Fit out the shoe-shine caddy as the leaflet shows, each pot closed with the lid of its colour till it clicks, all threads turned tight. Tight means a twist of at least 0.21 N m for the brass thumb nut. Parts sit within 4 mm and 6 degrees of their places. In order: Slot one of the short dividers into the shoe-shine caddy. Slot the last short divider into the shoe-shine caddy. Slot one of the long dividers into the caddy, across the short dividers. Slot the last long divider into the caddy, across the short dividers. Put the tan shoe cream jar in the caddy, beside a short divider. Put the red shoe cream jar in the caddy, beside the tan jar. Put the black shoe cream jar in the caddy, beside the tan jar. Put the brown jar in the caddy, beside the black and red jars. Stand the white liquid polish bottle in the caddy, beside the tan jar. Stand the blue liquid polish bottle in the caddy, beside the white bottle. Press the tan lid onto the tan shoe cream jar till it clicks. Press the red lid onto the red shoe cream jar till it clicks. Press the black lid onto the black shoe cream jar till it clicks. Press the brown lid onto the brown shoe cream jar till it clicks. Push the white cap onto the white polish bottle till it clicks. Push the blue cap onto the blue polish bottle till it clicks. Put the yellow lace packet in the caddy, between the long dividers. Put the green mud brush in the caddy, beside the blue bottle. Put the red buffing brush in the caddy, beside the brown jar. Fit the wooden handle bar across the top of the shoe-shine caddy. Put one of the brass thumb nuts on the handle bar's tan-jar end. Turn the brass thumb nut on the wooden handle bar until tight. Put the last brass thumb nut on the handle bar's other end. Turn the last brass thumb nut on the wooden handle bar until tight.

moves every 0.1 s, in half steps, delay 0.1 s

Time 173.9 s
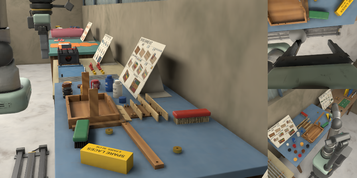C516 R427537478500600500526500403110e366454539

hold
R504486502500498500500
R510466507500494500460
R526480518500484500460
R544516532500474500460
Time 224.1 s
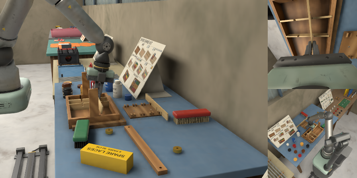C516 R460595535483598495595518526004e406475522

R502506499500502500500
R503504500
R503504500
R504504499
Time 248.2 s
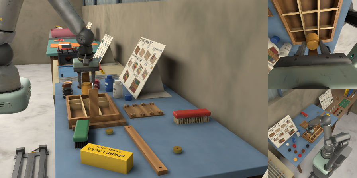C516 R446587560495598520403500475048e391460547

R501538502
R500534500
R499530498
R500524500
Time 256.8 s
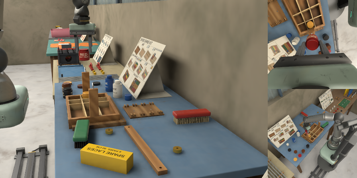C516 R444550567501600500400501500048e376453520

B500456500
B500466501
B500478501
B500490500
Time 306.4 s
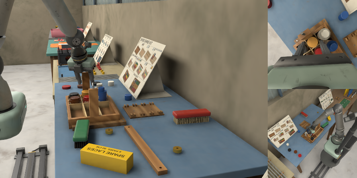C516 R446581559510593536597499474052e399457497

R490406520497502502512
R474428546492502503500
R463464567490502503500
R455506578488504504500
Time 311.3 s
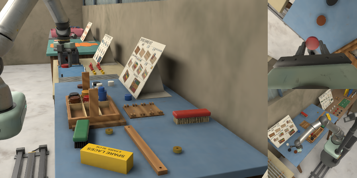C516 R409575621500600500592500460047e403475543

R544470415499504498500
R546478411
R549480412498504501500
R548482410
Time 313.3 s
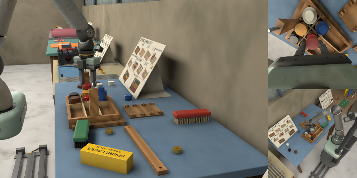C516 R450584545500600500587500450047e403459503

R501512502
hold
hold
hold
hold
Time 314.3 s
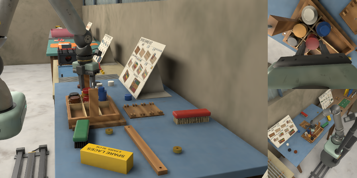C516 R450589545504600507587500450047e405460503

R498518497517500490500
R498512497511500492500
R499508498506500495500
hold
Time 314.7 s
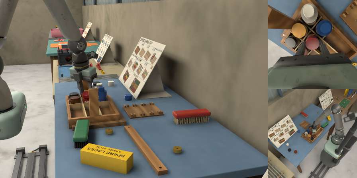C516 R449593544511598519587500450047e406460500

R502502503
R504500505
R504500505
R501500504
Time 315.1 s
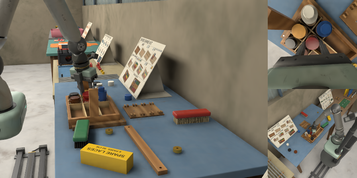C516 R450593545511598519587500450047e407460500

R500502503495500504500
R501504502489500508500
R501504502481500511500
R500504500477500512500
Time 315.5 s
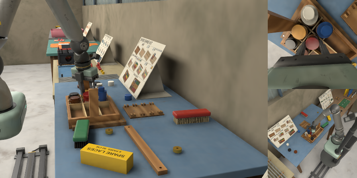C516 R450594545507599513587501450047e408461502

R500502500482500509500
R502502499488500507500
R500500500494500505500
R500502500497500502500
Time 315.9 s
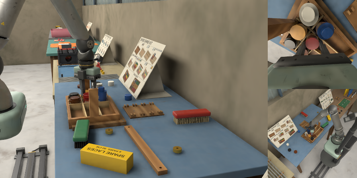C516 R450594545500600501587500450047e410463508

R499506498
R499512498
R499512498
R499514498
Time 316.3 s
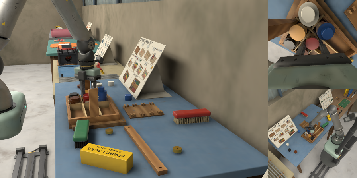C516 R450595545500600500587500450047e411463508

R499516498
R499518498
hold
hold
R498504497
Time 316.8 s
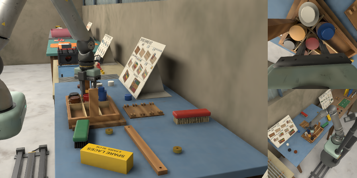C516 R450596545500600500587500450047e411464509

R498492497
R499484498
R501480502
R501486502
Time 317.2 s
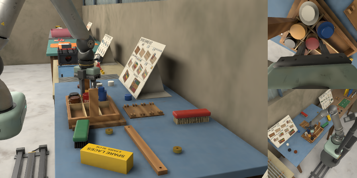C516 R450594545500600500587500450047e410463508

R500492500
R500496500
R500498500
hold
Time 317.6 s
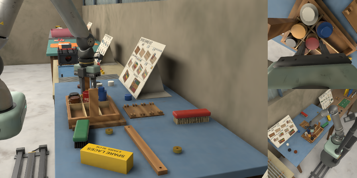C516 R450592545500600500587500450047e408462507

hold
R500508500
R500514500
R500516500
R498512501
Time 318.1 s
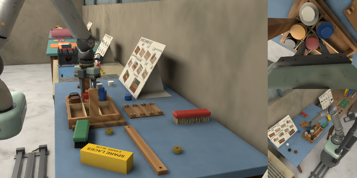C516 R450594545500600500587500450047e409463508

R500510503
R500506500
R502502499
hold
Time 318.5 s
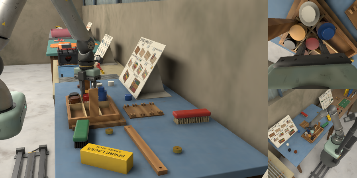C516 R450596545500600500587500450047e411464509

R500502500
hold
R500502500500500500510
R500502500500500500505
R500498500
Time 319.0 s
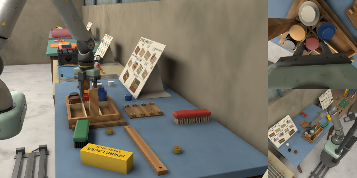C516 R450596545500600500587500450057e411464509

R500472500
R500442500
R500416500
R500400500
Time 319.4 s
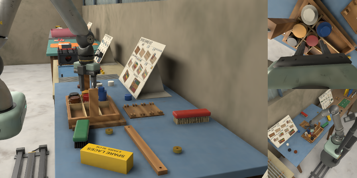C516 R450587545500600500587500450052e406461506

R500392503500502500500
R500396513500504500512
R499418543503514500500
R497448574506524498500
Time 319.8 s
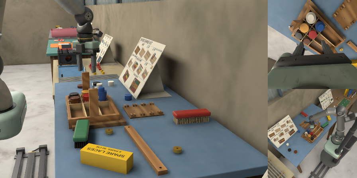C516 R450564547501600501585500447064e391455500

R496490592505530496500
R497524600506532495500
R496542602506532495500
R495546601505532494500
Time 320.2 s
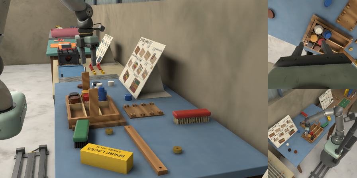C516 R449564568504600505571500429064e394457505

R496548602507532492500
R498546601507532492500
R497546600504534492500
R497546600504534492500
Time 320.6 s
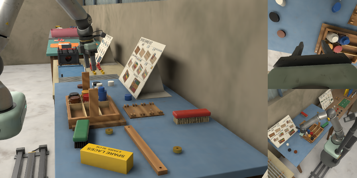C516 R448574590511599506551500414064e403463520

R497546600506532491500
R498546598506532491500
R497546600504532492500
R497546597503532490500e497564587
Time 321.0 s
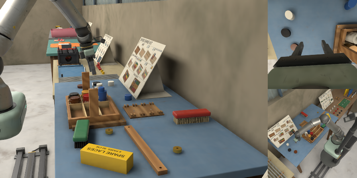C516 R447584612518598505528500404064e405473539

R497546597503532490500
R497544597501532492500
R497544594501532492500
R497542587501530492500
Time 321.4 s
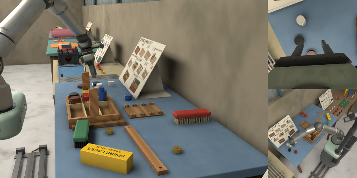C516 R446594633525597501503500400064e403489558

R499532566500522493500
R500520544501514494500
R502510523500508497500
R501506512
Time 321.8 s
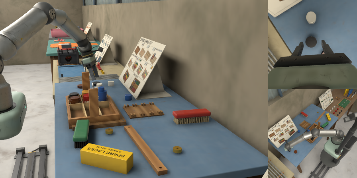C516 R445600646529596496487500401064e400506570

hold
R500500503502500499500
hold
R500500500
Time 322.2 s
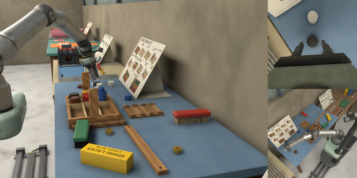C516 R445600647529596496487500401064e400508572

hold
hold
R500518500
R500534500
R500536500
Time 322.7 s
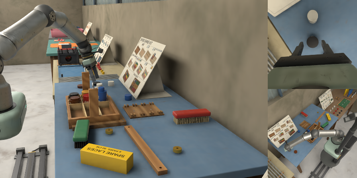C516 R445603647529596496487500401064e400508572

R500526500
R500514500
R500508500
hold
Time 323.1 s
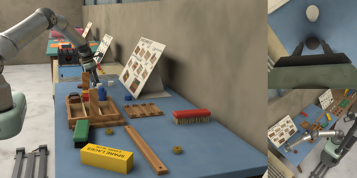C516 R445608647529596496487500401064e400511573

R500502500
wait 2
R500500500500500500460
R500500500500500500460
R500500500500500500460
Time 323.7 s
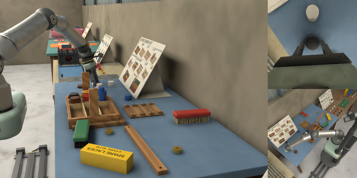C516 R445608647529596496487500401047e400512573

R500500500500500500490
R500486497500500500490
R500462493500502500490
R496442471
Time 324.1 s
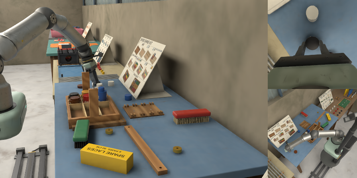C516 R445606647529596496487500401047e400511573

R490438443498504501500
R488440420498508501500
R487446412500508500500
R487448408500508500500
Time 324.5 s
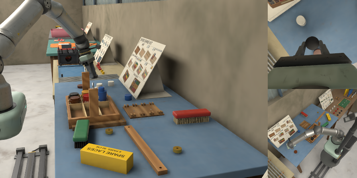C516 R443593633529596495483500402047e398495565

R485448409498508501500
R485448409498508501500
R487448408497508500500
R487448408497508500500
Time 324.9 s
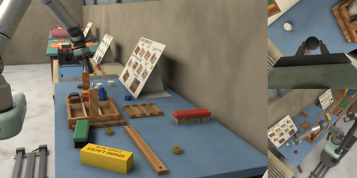C516 R440581613529596494477501403047e393477550

R485448409498508501500
R485448409498508501500
R485448409498508501500
R485448409498508501500
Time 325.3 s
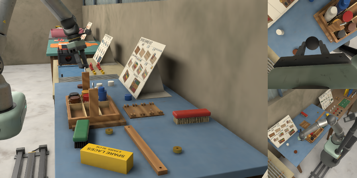C516 R437570593528596492472500404047e387464533

R487448408500508500500
R487450408500508500500
R487450408498508501500
R486472411497508500500
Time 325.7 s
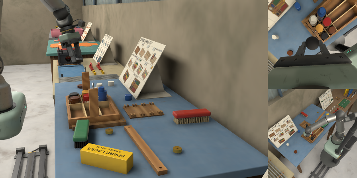C516 R434559573528596491466501406047e380456513

R487508415497508500500
R491548434498506501500
R496582468
R498598491
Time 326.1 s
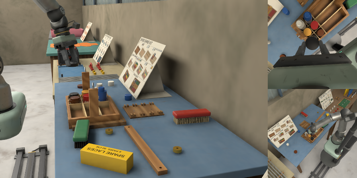C516 R432564556527596489461500408047e376453501

R499596498
R499578498
R500554500
R500532500
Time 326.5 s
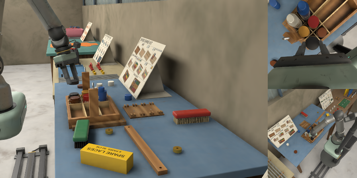C516 R432583556527596488461500408047e382456514

R500516500
R500508500
hold
hold
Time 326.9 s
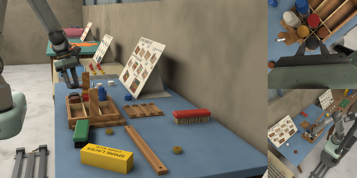C516 R432586556527596489461500408047e384458518

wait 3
R498508501497500492500
R497518502494500485500
R495524504492500479500
R496524501491500477500
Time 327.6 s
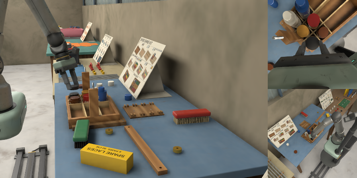C516 R431588556532594486462500408047e383459522

R497518500491500482500
R498512501496500488500
R498506501498500494500
R500504500498500497500
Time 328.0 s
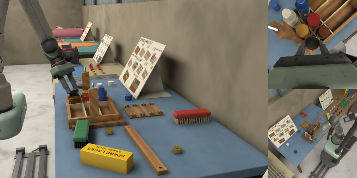C516 R431593556545588482461500408047e380462531

R503502498
R506500498
hold
R504500499
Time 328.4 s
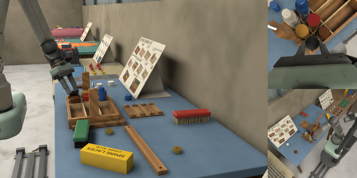C516 R431593556546587481461500408047e379462532

R503502498503500508500
R502504499506500515500
R500504500510500520500
R500504500511500522500
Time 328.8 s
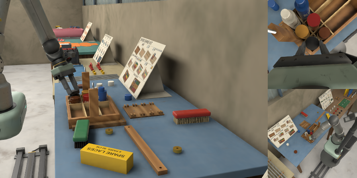C516 R432593556541590483461500408047e382462530

R502502499509500518500
R501502502505500514500
hold
R500502500502500503500
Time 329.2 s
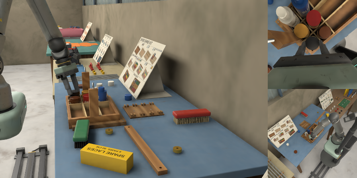C516 R432594556528595488462500408047e387461525

R497506500501500502500
R497510500
R498512501
R498514501
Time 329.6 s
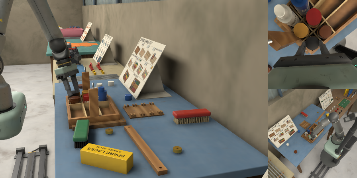C516 R432595556527596489461500408047e388461526

R498516501
R497518500
R497518500
R497516500
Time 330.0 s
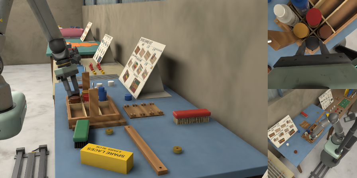C516 R432595556528595489461500408047e388461527

R497504500
R497492500
R502484499
R502480499
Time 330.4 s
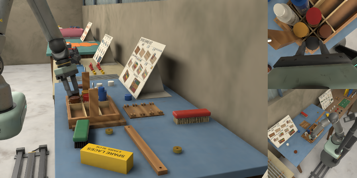C516 R431595556527596489461500408047e387461525

R500486500
R500492500
R501496502
hold
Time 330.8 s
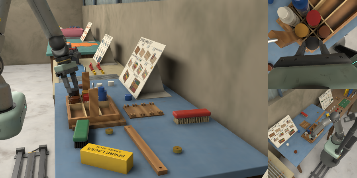C516 R431592556527596489462500408047e387460523

R500498500
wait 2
R500502500
R500508500
R500514500
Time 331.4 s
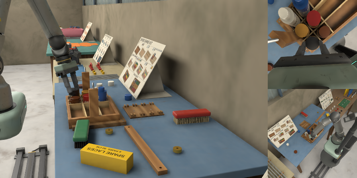C516 R432592556527596489461500408047e387460523

R502516499
R502514499
R500510500
hold
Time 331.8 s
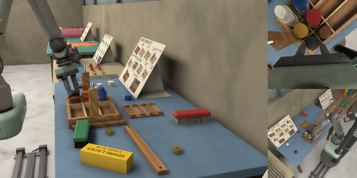C516 R432595556527596489461500408047e388461526

R499502498
hold
hold
R500502500498500501510
